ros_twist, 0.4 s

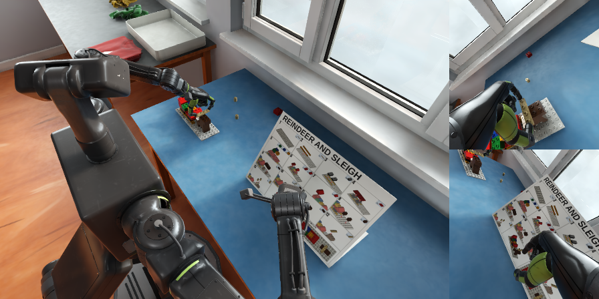R 380 -242 146, 1 -1 -100, 82 57 0, 22, tips 15 21 124, 15 72 125, 6 43 74, -10 40 66, -21 39 60. L 437 307 107, 1 -6 -100, -100 1 -1, 36, tips 15 -12 111, 15 -82 111, 6 -45 63, -10 -43 56, -22 -42 51. Base. Camera 32 -482 875, 36 55 -75, 82 -57 -2

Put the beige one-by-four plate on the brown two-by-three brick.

right_twist: {linear: {x: 0.000, y: 0.000, z: 0.000}, angular: {x: 0.00, y: 0.00, z: 0.00}}
right_gripper: {position: 0.022}
right_thumb: {thumb_x: 0.000, thumb_y: 0.000, thumb_z: 0.000}
right_index: {index_x: 0.000, index_y: 0.000, index_z: 0.000}
right_middle: {middle_x: 0.000, middle_y: 0.000, middle_z: 0.000}
right_ring: {ring_x: 0.000, ring_y: 0.000, ring_z: 0.000}
right_little: {little_x: 0.000, little_y: 0.000, little_z: 0.000}
left_twist: {linear: {x: 0.003, y: 0.009, z: -0.015}, angular: {x: 0.00, y: 0.00, z: -0.01}}
left_gripper: {position: 0.021}
left_thumb: {thumb_x: 0.000, thumb_y: 0.000, thumb_z: 0.000}
left_index: {index_x: 0.000, index_y: 0.000, index_z: 0.000}
left_middle: {middle_x: 0.000, middle_y: 0.000, middle_z: 0.000}
left_ring: {ring_x: 0.000, ring_y: 0.000, ring_z: 0.000}
left_little: {little_x: 0.000, little_y: 0.000, little_z: 0.000}
cmd_vel: {linear: {x: 0.000, y: 0.000}, angular: {z: 0.000}}
